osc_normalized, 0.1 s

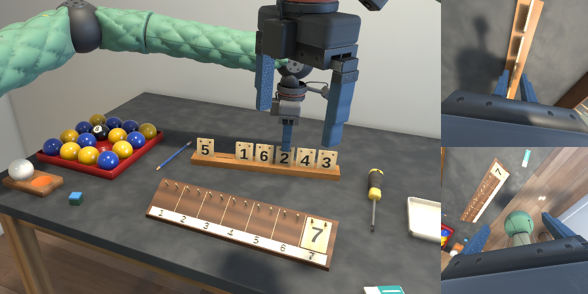R 638 -68 1142, 0 0 -100, 0 -100 0, 110. L 907 228 896, -3 -3 -100, -68 -73 5, 24. Camera 353 -362 1316, 46 75 -48, 85 -52 0

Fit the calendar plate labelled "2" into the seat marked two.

[0.000, 0.000, 0.000, 0.000, 0.000, 0.000, -1.00, 0.000, 0.000, 0.000, 0.000, 0.000, 0.000, 0.56]
